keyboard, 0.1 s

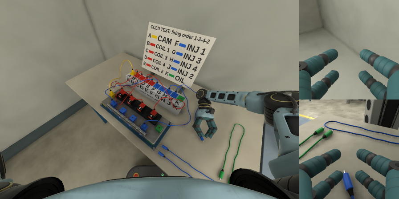R 287 526 174, -15 36 -92, -99 0 16, 21, tips 19 -19 130, 19 18 130, -19 17 130, -19 -17 130. L -425 -52 354, 11 -75 65, 47 62 63, 30, tips 19 23 131, 19 -24 131, -19 -24 131, -19 23 131. Base. Head -2 52. Camera 1399, 0 79 61, 100 0 0

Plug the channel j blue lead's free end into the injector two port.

R> f6 x21 thumb 0 14 -5 index 0 -18 -8 middle 0 -18 -8 ring 0 18 -8
